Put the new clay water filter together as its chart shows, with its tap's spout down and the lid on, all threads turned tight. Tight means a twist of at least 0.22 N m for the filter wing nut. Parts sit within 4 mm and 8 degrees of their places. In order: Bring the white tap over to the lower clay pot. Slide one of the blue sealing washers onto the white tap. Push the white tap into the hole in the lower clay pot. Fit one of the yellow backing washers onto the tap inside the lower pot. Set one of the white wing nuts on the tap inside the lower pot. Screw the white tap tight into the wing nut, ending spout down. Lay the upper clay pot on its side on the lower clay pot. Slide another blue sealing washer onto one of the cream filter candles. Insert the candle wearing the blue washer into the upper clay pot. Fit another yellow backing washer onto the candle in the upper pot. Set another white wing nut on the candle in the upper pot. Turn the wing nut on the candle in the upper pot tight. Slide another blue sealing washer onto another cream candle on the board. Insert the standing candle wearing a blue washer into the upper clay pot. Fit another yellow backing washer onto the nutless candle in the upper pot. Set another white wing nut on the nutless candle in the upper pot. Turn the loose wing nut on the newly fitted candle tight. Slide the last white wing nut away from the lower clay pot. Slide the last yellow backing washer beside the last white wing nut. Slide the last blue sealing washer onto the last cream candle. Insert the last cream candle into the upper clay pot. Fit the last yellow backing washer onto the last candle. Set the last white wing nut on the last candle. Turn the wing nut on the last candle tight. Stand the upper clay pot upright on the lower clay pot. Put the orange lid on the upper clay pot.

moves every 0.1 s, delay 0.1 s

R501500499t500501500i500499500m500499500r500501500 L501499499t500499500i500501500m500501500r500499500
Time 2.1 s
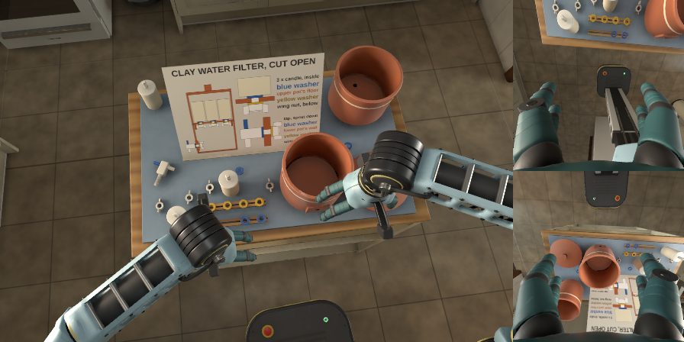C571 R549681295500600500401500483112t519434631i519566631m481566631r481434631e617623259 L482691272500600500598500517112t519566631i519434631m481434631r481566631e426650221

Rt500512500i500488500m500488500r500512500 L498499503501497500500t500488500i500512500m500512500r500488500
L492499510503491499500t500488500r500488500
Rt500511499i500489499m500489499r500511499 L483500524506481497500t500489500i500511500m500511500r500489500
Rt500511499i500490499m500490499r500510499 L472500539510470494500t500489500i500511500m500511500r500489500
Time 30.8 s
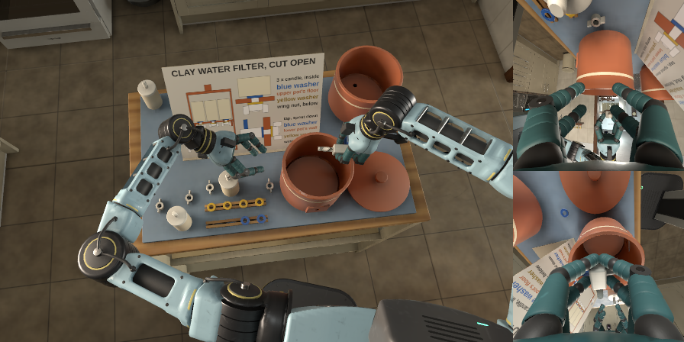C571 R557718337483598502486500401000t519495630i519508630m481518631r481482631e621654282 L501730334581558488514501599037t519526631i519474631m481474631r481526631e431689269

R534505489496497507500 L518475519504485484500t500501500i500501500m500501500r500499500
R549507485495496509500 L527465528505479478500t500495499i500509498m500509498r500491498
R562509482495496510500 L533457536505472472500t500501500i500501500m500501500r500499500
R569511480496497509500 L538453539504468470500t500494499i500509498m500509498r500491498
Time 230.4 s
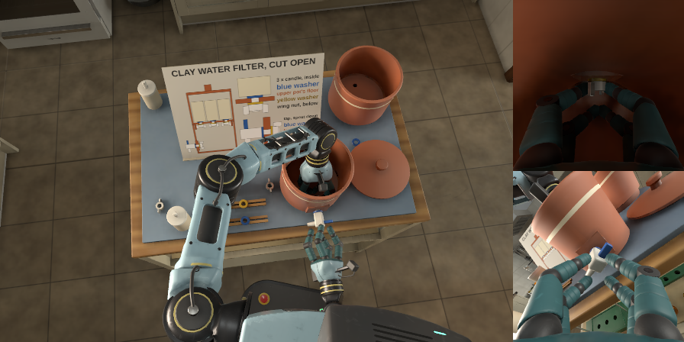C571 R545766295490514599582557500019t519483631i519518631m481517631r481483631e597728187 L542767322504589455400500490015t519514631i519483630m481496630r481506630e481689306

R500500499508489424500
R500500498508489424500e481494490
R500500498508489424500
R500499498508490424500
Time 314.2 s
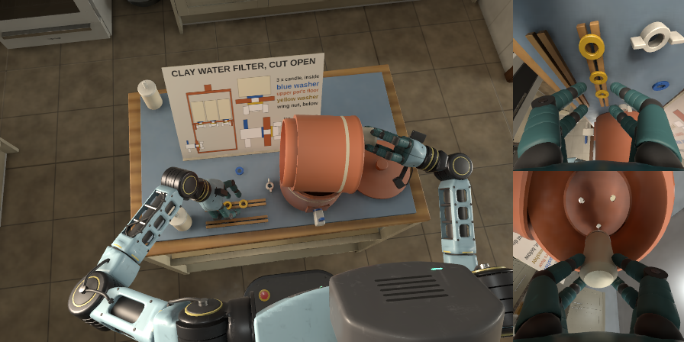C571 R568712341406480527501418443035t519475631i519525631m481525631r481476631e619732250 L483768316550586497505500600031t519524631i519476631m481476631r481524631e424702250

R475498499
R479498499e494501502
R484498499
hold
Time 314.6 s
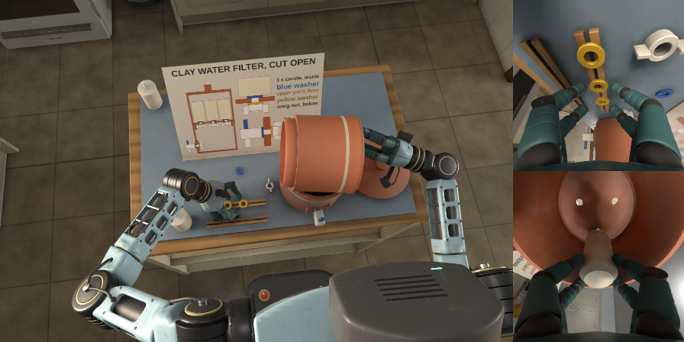C571 R560712341406478527502420441035t519475631i519525631m481525631r481476631e615733250 L483771316550587497505500600031t519524631i519476631m481476631r481524631e425703251

R496499499
hold
hold
hold
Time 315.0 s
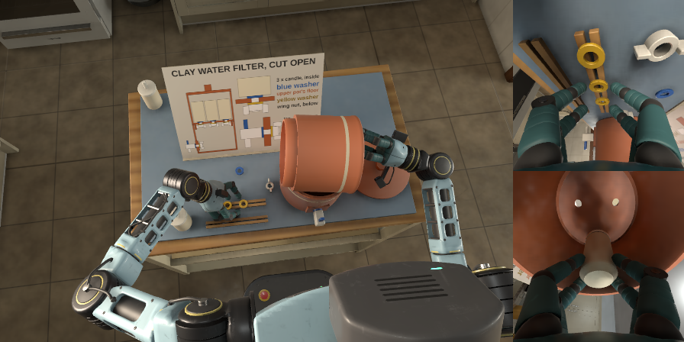C571 R558712341406479527502420441035t519475631i519525631m481525631r481476631e615733251 L483771316550587497505500600031t519524631i519476631m481476631r481524631e425703251

hold
R498499499
R496499499
R494499499
R493499499
R493499499
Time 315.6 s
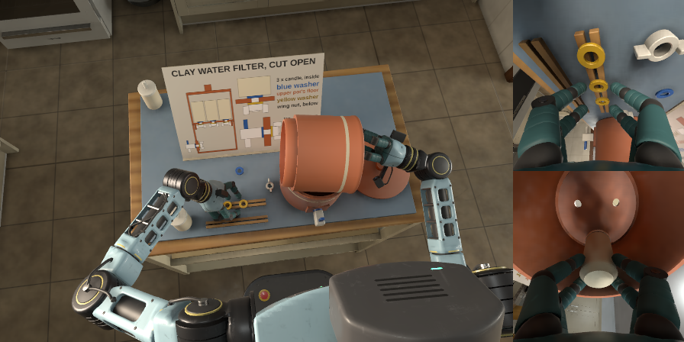C571 R557712341406479527501419441035t519475631i519525631m481525631r481476631e615733251 L483771316550587497505500600031t519524631i519476631m481476631r481524631e425703251

R493499498
R493499498
R493499499
R493499499
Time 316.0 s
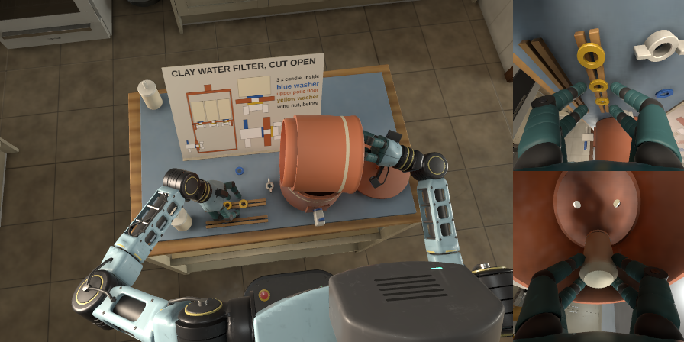C571 R554712341406479527501420441035t519475631i519525631m481525631r481476631e614733251 L483771316550587497505500600031t519524631i519476631m481476631r481524631e425703251

R493499499
R493499499
R493499499
R494498499
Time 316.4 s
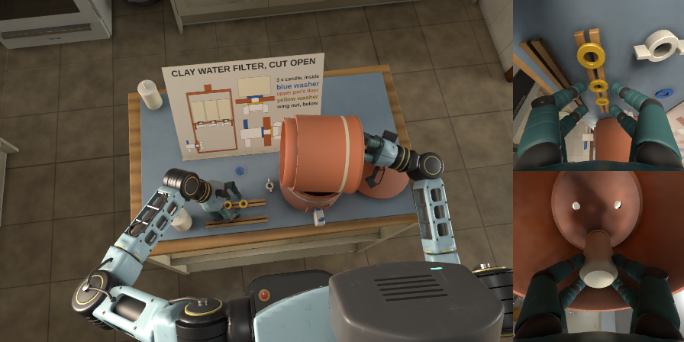C571 R552712341406479527501419441035t519475631i519525631m481525631r481476631e613734251 L483771316550587497505500600031t519524631i519476631m481476631r481524631e425703251

R494499499
R495499499
R496499499
R496499499
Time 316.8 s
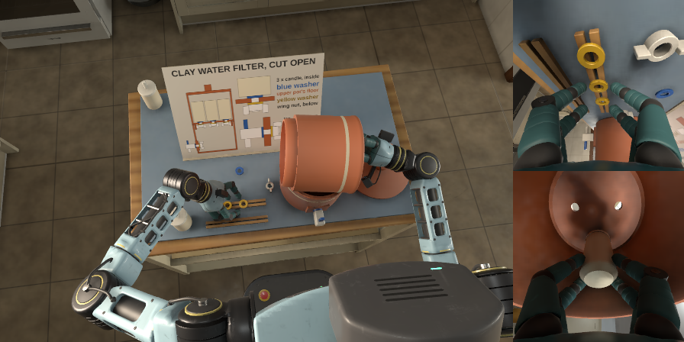C571 R550712341406479527502419441035t519475631i519525631m481525631r481476631e612734251 L483771316550587497505500600031t519524631i519476631m481476631r481524631e425703251

hold
Rt500517495i501472489m501473489r501527489
Rt500519494i501469487m501469487r501530487
Rt499522493i501466484m501466484r501533484
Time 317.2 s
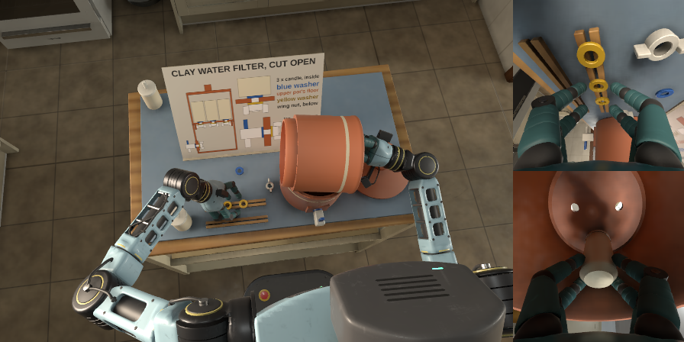C571 R549712341406479527501419441034t519475631i519525631m481525631r481476631e611734252 L484771316550587497505500600031t519524631i519476631m481476631r481524631e425703251

Rt499523492i501464483m501465483r501535483
Ri501465483m501465483r501535483
Ri501465483m501465483r501535483 Lt500495500i500505500m500505500r500495500
hold
Lt500494500i500505500
Lt500494500i500505500m500505500r500495500
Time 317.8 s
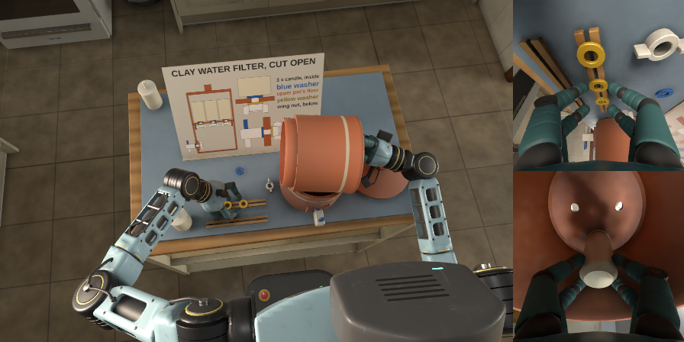C571 R549712341406479527501419441034t519475631i519525630m481524631r481476631e611734252 L484771316550587497505500600024t519519631i519480631m481480631r481520631e425703251

Lt500499500i500501500
Lm500504500r500496500
Lm500504500r500496500
Li500501499m500504500r500496500
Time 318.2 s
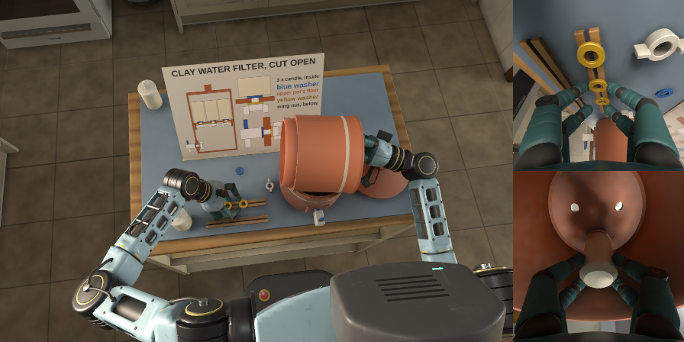C571 R549712341406479527501419441034t519475631i519525630m481524631r481476631e611734252 L484771316550587497505500600023t519519632i519480632m481484631r481516631e425703251

Lm500504500r500496500
Lm500504500r500496500
Lm500504500r500496500
Lm500504500r500496500
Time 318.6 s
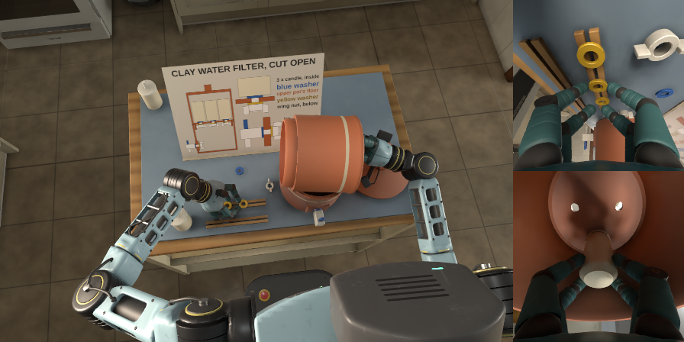C571 R549712341406479527501419441034t519475631i519525630m481524631r481476631e611734252 L483771316550587497505500600023t519519632i519479631m481489631r481511631e425703251

Lm500504500r500496500
Lm500505500r500496500
Lt500497499i500503499m500502499r500498499
Lt500492497i500510497m500508496r500492496
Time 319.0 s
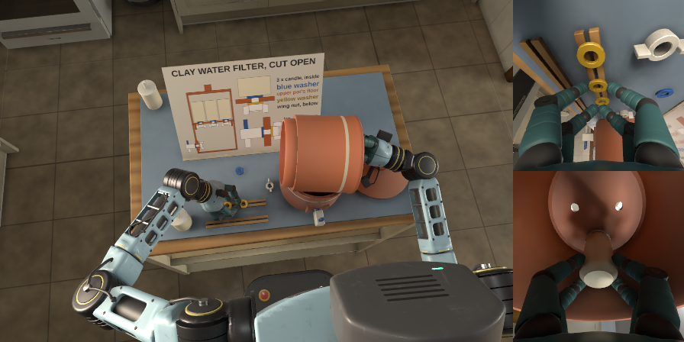C571 R549712341406479527501419441034t519475631i519525630m481524631r481476631e611734252 L484771316550587497505500600023t519519632i519479631m481493631r481507631e425703251

Lt500488495i500517494m500514492r500485492
Ri501465483m501465483r501535483 Lt500487495i500520492m500517491r500483491
Ri501465483m501465483r501535483 Li500520492
Ri501465483m501465483r501535483 L500498499
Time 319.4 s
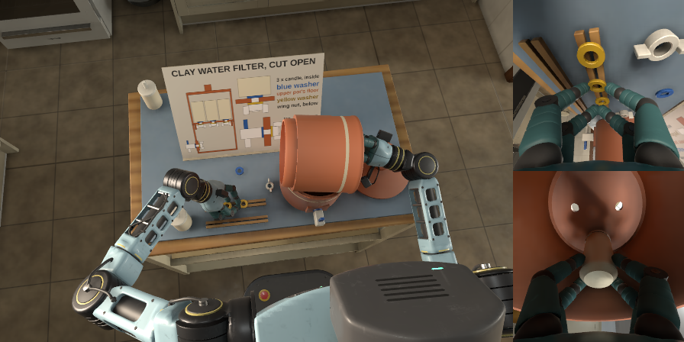C571 R549712341406479527501419441034t519475631i519525630m481524631r481476631e611734252 L483771316550587497505500600019t519515630i519481631m481495630r481506630e425703251

Ri501465483m501465483r501535483 L500495499i500520492
Ri501465483m501465483r501535483 L501490500500499499500
Ri501465483m501465483r501535483 L504483502499497497500
Ri501465483m501465483r501535483 L511471508498492494500t500495498i500511496m500512494r500488494
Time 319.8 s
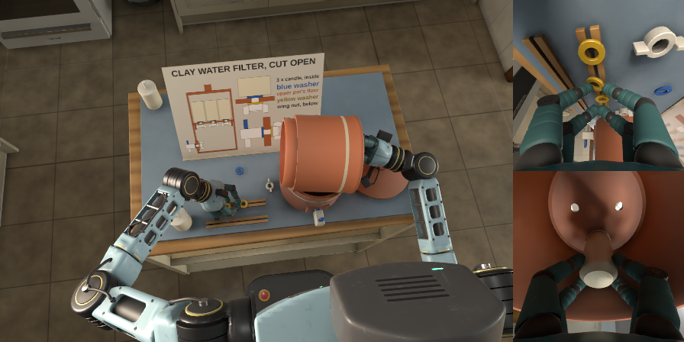C571 R549712341406479527501419441034t519475631i519525630m481524631r481476631e611734252 L484769316550587497505501600011t519512629i519485629m481495630r481506630e425702251

Ri501465483m501465483r501535483 L519460514495485489500t500499500i500505499m500506497r500494497e497494505
Ri501465483m501465483r501535483 L528452520491476484500
Ri501465483m501465483r501535483 L534447525487470478500t500497499i500508497m500508496r500491496
Ri501465483m501465483r501535483 L537445527484466474500t500495498i500509496m500511495r500489495
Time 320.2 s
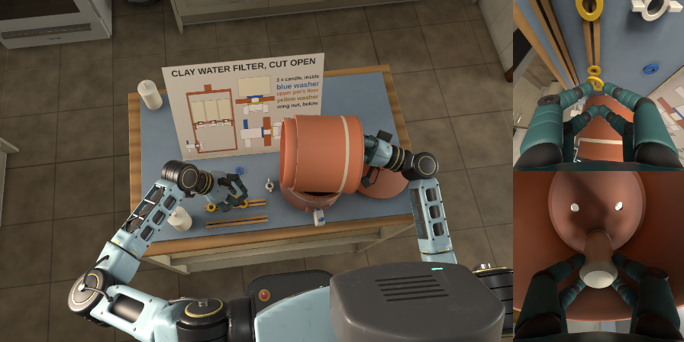C571 R549712341406479527501419441034t519475631i519525630m481524631r481476631e611734252 L490757321560580502487507599012t519513629i519485630m481494630r481506630e424701252

Ri501465483m501465483r501535483 L535445526481465471500t500494498i500511496m500513494r500487494
Ri501465483m501465483r501535483 L531446525478466469500t500493498i500513495m500514493r500486493
Ri501465483m501465483r501535483 L525449523476467467500t500492498i500515494m500516492r500484492
Ri501465483m501465483r501535483 L519451522474468466500t500492497i500516493m500517491r500483491
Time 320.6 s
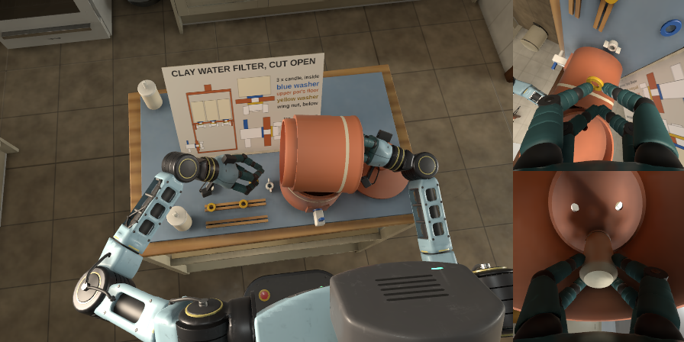C571 R549712341406479527502419441034t519475631i519525630m481524631r481476631e611734252 L502739330579560514458536584011t519511629i519485630m481495630r481506630e425702253

Ri501465483m501465483r501535483 L513454521473470465500t500492497i500518492r500482491
Ri501465483m501465483r501535483 L508457520472472464500m500518491
Ri501465483m501465483r501535483 L503460520471474463500e504508493
Ri501465483m502465483r502535483 L499464519470476463500
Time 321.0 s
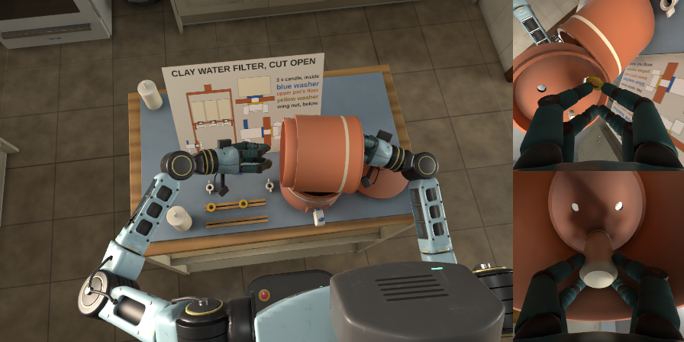C571 R549712341406479527501419441034t519475631i519525630m481524631r481476631e611734252 L506724337590534527456573552010t519511629i519485630m481495630r481505630e427705252

Ri502465483m502465483r502535483 L497468519470479463500
Ri502465483m502465483r502535483 L498473518473481465500t500495498i500507497m500519490r500481490
Ri502465483m502465483r502535483 L503479516477485470500t500505504i500493505m500501501r500499501
Ri502465483m502465483r502535483 L505486510485490480500t500502504i500496505
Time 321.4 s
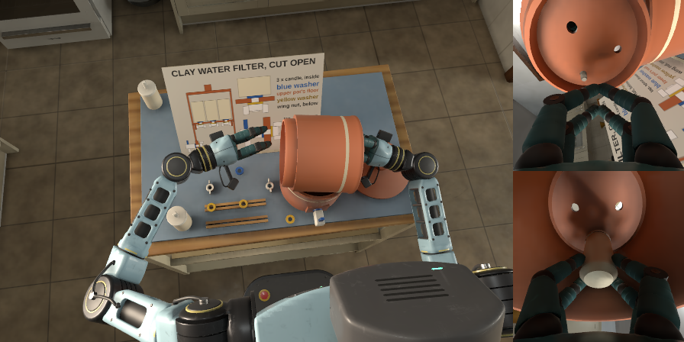C571 R549712341406479527501419441034t519475631i519525630m481524631r481476631e611734252 L506713344591510541482597516000t519507628i519494627m481495631r481505631e428708250

Ri502465483m502465483r502535483 Lt500500502r500498500
Rt499522493i502465483m502465483r502535483 Lt500496500i500502501
Ri502465483m502465483r502535483 Lt500495500i500505500
Ri502465483m502465483r502535483 Lt500499499i500502499m500504498r500496498
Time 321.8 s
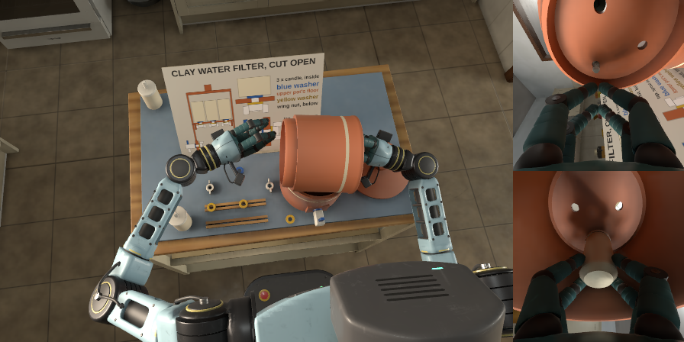C571 R549712341406479527501419441034t519475631i519525630m481524631r481476631e611734252 L507710346589503546494600506000t519507631i519491631m481493632r481507632e430710249

R500499499i502465483m502465483r502535483 Lt500498499i500504498m500508497r500492497
Ri502465483m502465483r502535483 L499504496503501504500t500503499i500499499m500502498r500498498
Ri502465483m502465483r502535483 L497509493506502509500t500511500i500490500m500490499r500509499
Rt499517495i502472488m502473488r502527488 L495518488511505519500t500517500i500484500m500483499r500517499
Rt499515496i502474490m502475490r502525490 L493527483516508527500m500484500r500516500
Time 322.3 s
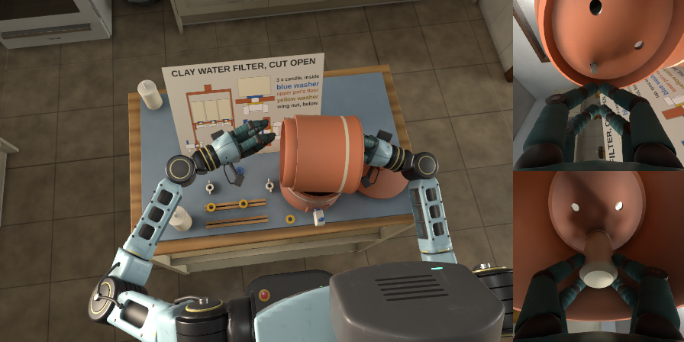C571 R549712342406479527502419441034t519475631i519525630m481524631r481476631e611734252 L507711346589504546491599508004t519510631i519490631m481492631r481508631e430710249

Ri502474490m502475490r502525490 L492534480521511533500i500491500
Ri502474490m502475490r502526490 L491539477524514537500
Ri502474490m502475490r502526490 L490541476525517538500e488483498
Ri502474490m502475490r502526490 L490542475524520538500e489483500
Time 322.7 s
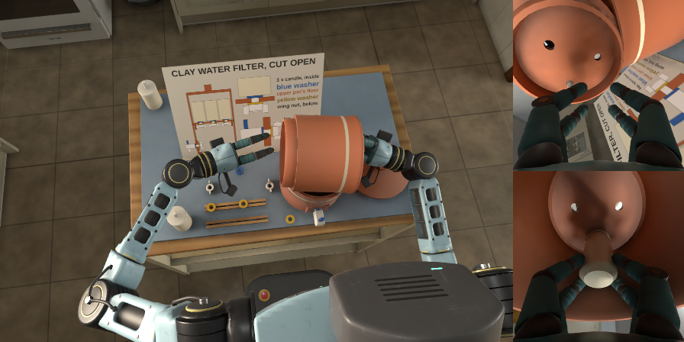C571 R549712341406479527502419441034t519475631i519525630m481524631r481476631e611734252 L505722340588524540462588530031t519524631i519477631m481477631r481523631e426706247

Ri502474490m502475490r502526490 L490542475523523537500e492486503
Ri502474490m502475490r502526490 L490542476522526536500e494489505
Ri502474490m502475490r502526490 L490542476521529535500
Ri502474490m502475490r502526490 L490542476520531534500
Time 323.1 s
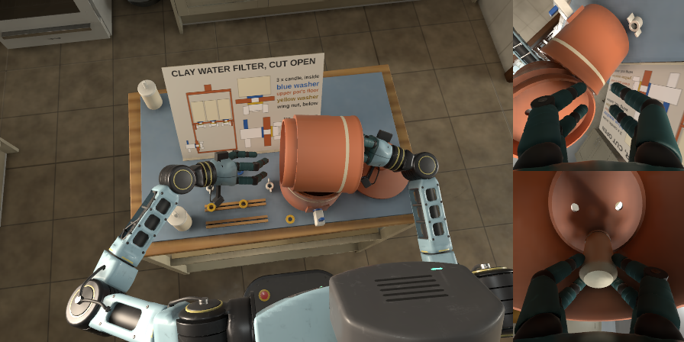C571 R549712341406479527501419441034t519475631i519525630m481524631r481476631e611734252 L501736332581550530443555562032t519524631i519476631m481476631r481524631e423701247

Ri502474490m502475490r502526490 L490542476518533532500
Ri502474490m502475490r502526490 L491542476517535531500
Ri502474490m502475490r502526490 L492540477514535528500
Ri502474490m502475490r502526490 L492537479512533525500
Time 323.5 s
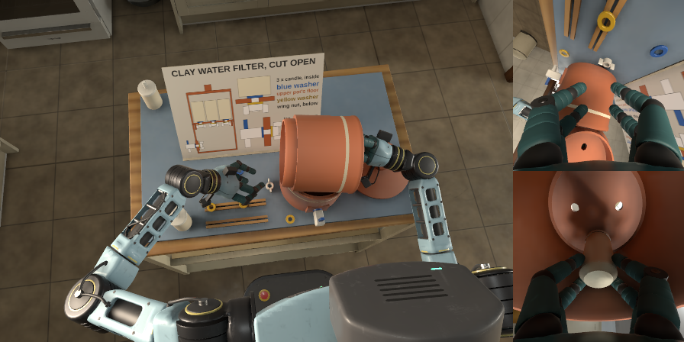C571 R549712341406479527501419441034t519475631i519525630m481524631r481476631e611734252 L498750324567572517457520588032t519524631i519476631m481476631r481524631e423700249

Ri502474490m502475490r502526490 L494529483509527519500
Ri502474490m502475490r502526490 L496520488506519514500
Ri502474490m502475490r502526490 L498511493503511508500
Ri502474490m502475490r502526490
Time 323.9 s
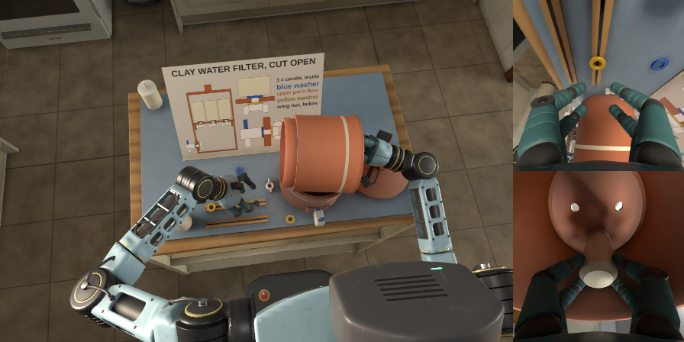C571 R549712342406479527501419441034t519475631i519525630m481524631r481476631e611734252 L495761319553585507485501599032t519524631i519476631m481476631r481524631e425702252

Ri502474490m502475490r502526490
Ri502474490m502475490r502526490
Ri502474490m502475490r502526490
Ri502474490m502475490r502526490
Ri502474490m502475490r502526490 L500501499
Ri502474490m502475490r502526490 L500506498
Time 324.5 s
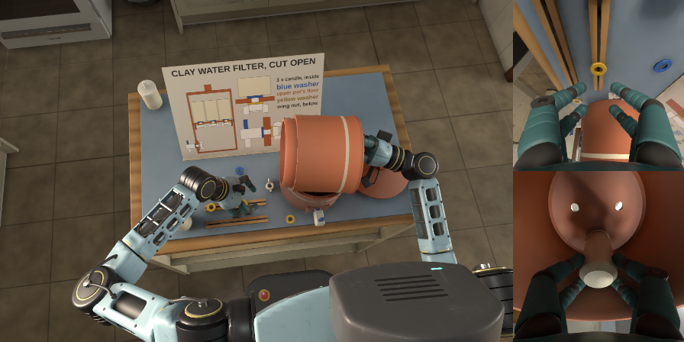C571 R549712341406479527501419441034t519475631i519525630m481524631r481476631e611734252 L495763318550587505490500599032t519524631i519476631m481476631r481524631e425702253

Ri502474490m502475490r502526490 L500512498
Ri502474490m502475490r502526490 L500519498
Ri502474490m502475490r502526490 L500521499
Ri502474490m502475490r502526490 L500519499
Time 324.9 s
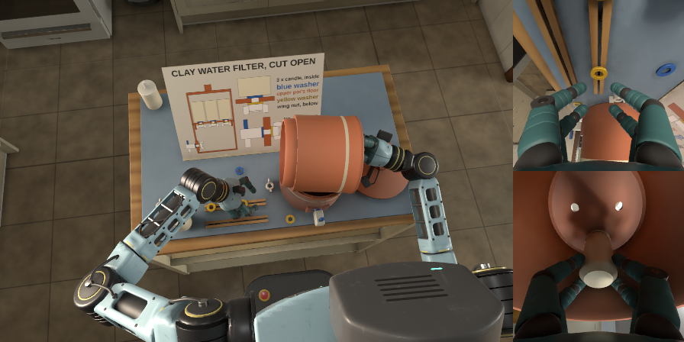C571 R549712341406479527501419441035t519475631i519525630m481524631r481476631e611734252 L495766318550587505490500599032t519524631i519476631m481476631r481524631e426703252

Ri502474490m502475490r502526490 L500513499
Ri502474490m502475490r502526490
Ri502474490m502475490r502526490
Ri502474490m502475490r502526490
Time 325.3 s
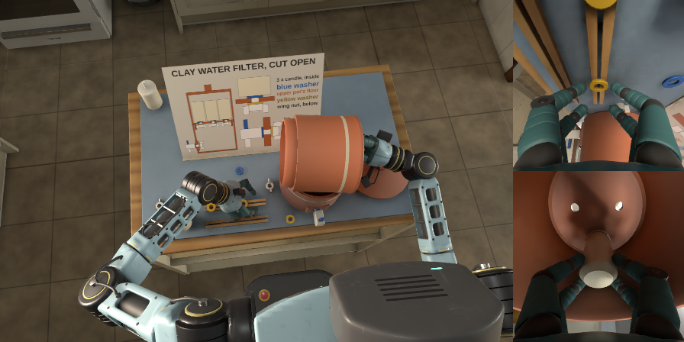C571 R549712342406479527501419441035t519475631i519525630m481524631r481476631e611734252 L495771318550586505490500599032t519524631i519476631m481476631r481524631e427705252

Ri502474490m502475490r502526490
Ri502474490m502475490r502526490 L500500499500501500500
Rt499516496i502474490m502475490r502526490
Ri502474490m502475490r502526490
Ri502474490m502475490r502526490
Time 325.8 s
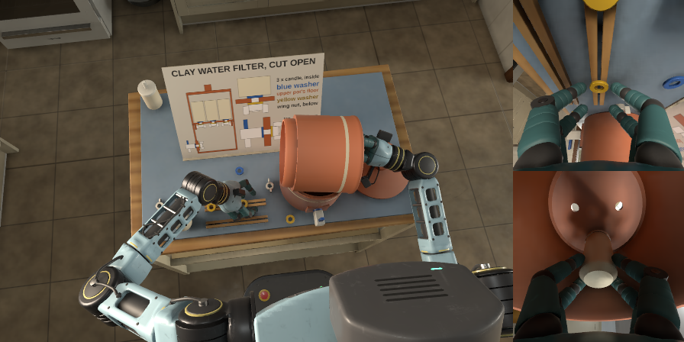C571 R549712342406479527501419441035t519475631i519525630m481524631r481476631e611734252 L495771318550586505490500600032t519524631i519476631m481476631r481524631e427705252

Ri502474490m502475490r502526490 Lt500496501i500505501m500506500r500495500
Ri502474490m502475490r502526490 Li500505501
Ri502474490m502475490r502526490 Lt500495500i500505500m500506500r500495500
Ri502474490m502475490r502526490 Lt500494500i500506500m500506500r500495500
Ri502474490m502475490r502526490 Lt500499500i500502500m500506500r500495500
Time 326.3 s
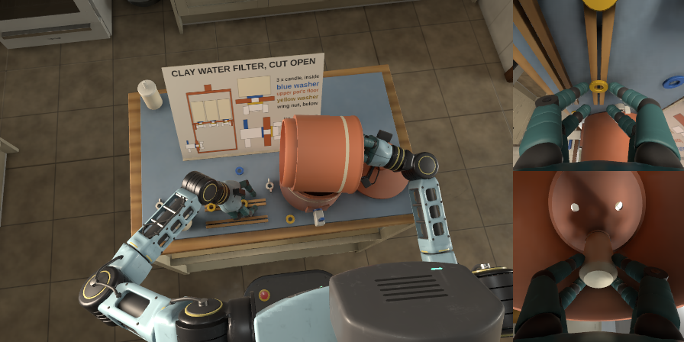C571 R549712341406479527501419441035t519475631i519525630m481524631r481476631e611734252 L495771318550587505491500600025t519520632i519480632m481481631r481519631e427705253

Ri502474490m502475490r502526490 Lm500506500r500495500
Ri502474490m502475490r502526490 Lm500506500r500495500
Ri502474490m502475490r502526490 Lm500506500r500495500
Ri502474490m502475490r502526490 Li500501499m500506500r500495500
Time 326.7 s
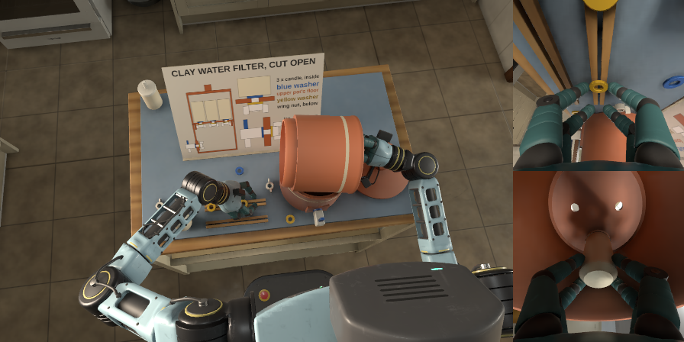C571 R549712341406479527501419441035t519475631i519525630m481524631r481476631e611734252 L495771318550587505491500600024t519520632i519480632m481488631r481514631e427705253

Ri502474490m502475490r502526490 Lm500506500r500495500
Ri502474490m502475490r502526490 Lr500495500
Ri502474490m502475490r502526490 Lr500495500
Ri502474490m502475490r502526490 Lt500494498i500509497m500507496r500493497
